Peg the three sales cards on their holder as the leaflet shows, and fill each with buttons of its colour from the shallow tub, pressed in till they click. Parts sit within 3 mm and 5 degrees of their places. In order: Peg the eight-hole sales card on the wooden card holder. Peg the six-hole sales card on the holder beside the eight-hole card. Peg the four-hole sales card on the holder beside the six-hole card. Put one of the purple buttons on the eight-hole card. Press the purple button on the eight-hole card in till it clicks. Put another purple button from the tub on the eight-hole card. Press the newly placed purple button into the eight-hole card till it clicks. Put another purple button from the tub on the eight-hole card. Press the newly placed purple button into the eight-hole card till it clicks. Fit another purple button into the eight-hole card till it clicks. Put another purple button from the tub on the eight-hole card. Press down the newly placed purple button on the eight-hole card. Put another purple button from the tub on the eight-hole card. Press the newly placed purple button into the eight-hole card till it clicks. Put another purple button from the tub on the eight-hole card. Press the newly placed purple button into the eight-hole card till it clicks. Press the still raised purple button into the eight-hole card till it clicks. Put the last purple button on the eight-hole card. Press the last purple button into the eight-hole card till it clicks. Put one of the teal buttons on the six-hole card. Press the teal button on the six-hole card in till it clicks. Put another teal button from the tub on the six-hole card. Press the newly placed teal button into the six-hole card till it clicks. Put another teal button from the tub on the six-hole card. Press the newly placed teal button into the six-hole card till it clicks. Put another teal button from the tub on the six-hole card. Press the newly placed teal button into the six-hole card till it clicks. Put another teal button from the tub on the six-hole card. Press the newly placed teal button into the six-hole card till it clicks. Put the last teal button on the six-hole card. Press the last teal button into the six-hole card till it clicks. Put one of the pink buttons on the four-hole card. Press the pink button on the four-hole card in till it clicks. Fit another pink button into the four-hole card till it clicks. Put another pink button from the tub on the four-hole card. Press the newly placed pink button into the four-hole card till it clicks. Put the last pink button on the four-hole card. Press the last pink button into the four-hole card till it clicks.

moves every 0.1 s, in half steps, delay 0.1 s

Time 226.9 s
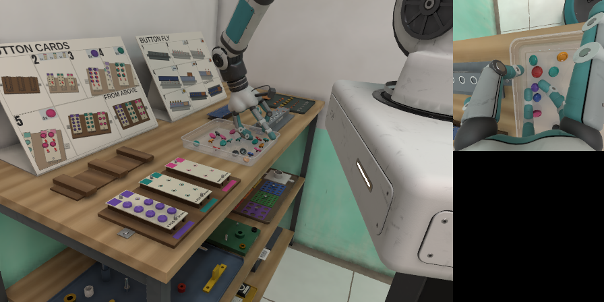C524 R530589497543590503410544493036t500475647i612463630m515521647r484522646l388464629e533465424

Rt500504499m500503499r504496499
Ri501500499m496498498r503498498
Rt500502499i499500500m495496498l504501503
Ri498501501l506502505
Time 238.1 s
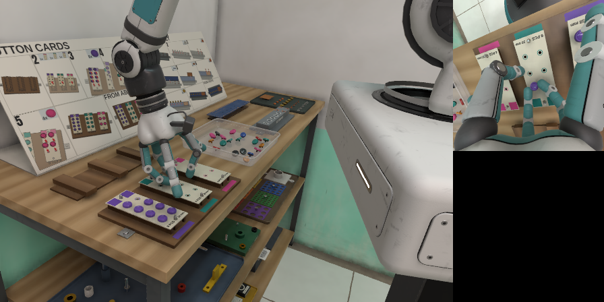C524 R481584410534594495407534513034t500475646i609464633m516520646r484520646l392465634e506439384

Ri499500501
Rr502499500
R502496501i498500501l500501500
R502492501i499500500
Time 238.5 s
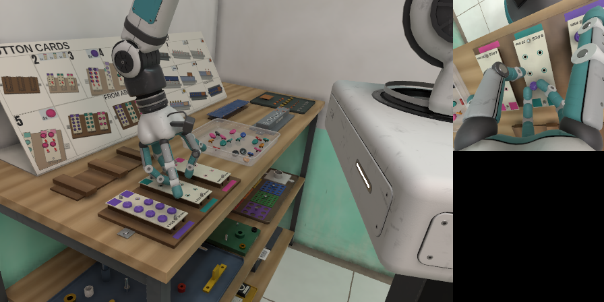C524 R481584410534594495407534513030t500478646i608465634m515518646r484519646l392464634e506439384

R503486499
R501476498i498501501l501500501
R501470498l503500502
R503480499l502500502
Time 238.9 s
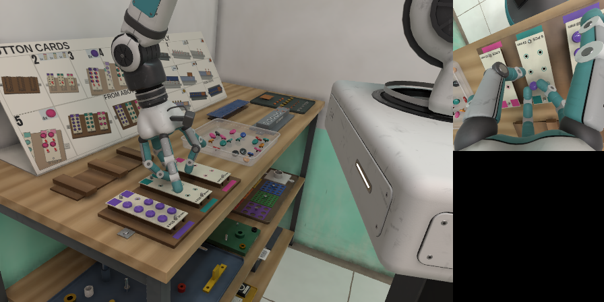C524 R481580410534594495407534513030t500478646i605466635m514518646r484519646l392465634e507437383

R502492501l501500500
R502498501l501500500
Rl500501500
Rl502501501
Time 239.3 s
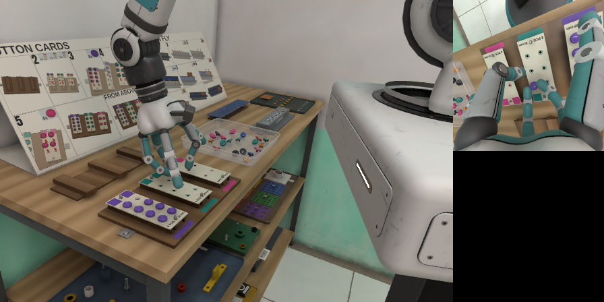C524 R481579410534594495407534513030t500478646i604466636m514518646r484519646l395466636e508436382

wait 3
R499490496499508497500
R494482492499516496500
R491482489498524493500
R490486484497530491500
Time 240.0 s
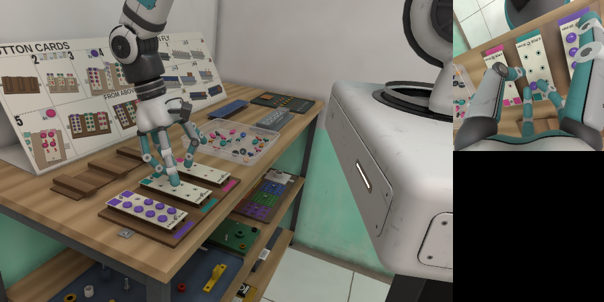C524 R481577409535593493409536518030t500478646i603466636m514518646r484519646l397467637e508435382

R489490482495532488500
R485490481495532488500
R485492481495534490500
R485494481495534490500
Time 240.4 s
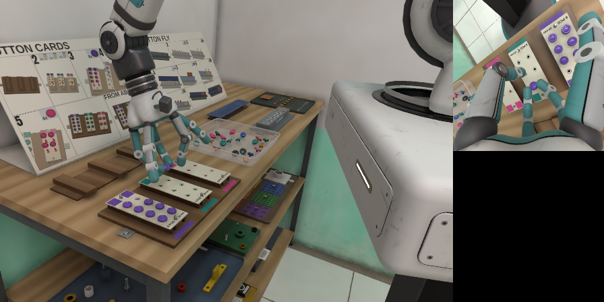C524 R478575405540590482418544537030t500478646i603466636m514518646r484519646l397467637e506438383

R485494481492534491500
R485496481492534491500
R485498481492534491500
R484500478492532491500
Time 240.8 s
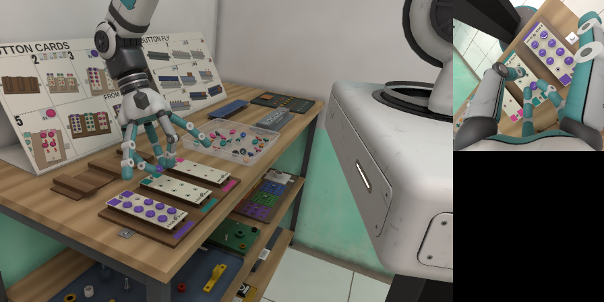C524 R474574400540586468433551554030t500478646i603466636m514518646r484519646l397467637e505441385

R485500481490532493500
R485502481489534495500
R486504483489534495500
R486504483491534495500
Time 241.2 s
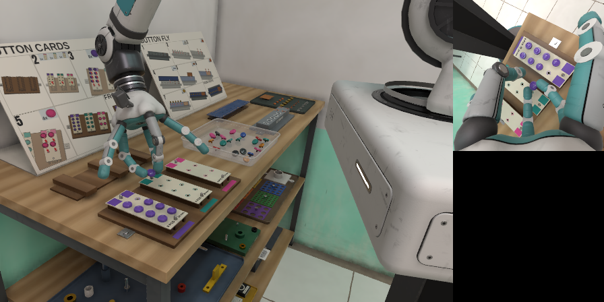C524 R470574395535581453451559565030t500478646i603466636m514518646r484519646l397467637e503445388

R488506484489534495500
R488508484489534495500
R489510488489534496500
R491512489489532496500
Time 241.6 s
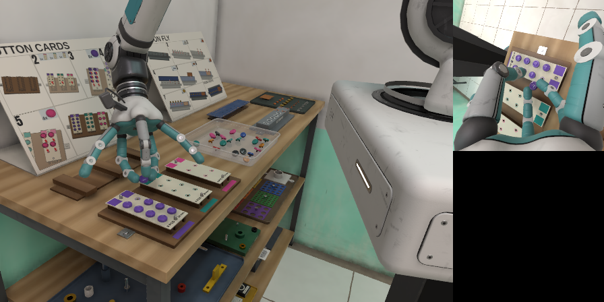C524 R467575392525576440471565570030t500478646i603466636m514518646r484519646l397467637e503449392

R494512492490528499500
R495512494492524500500
R497514495494518500500
R499516496496510499500
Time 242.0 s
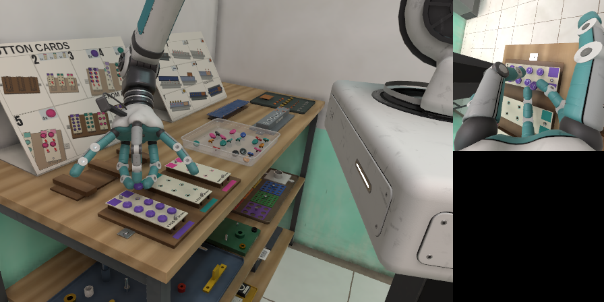C524 R465578390513571430488571569030t500478646i603466636m514518646r484519646l397467637e504452396

R501510498500504500500
hold
hold
hold
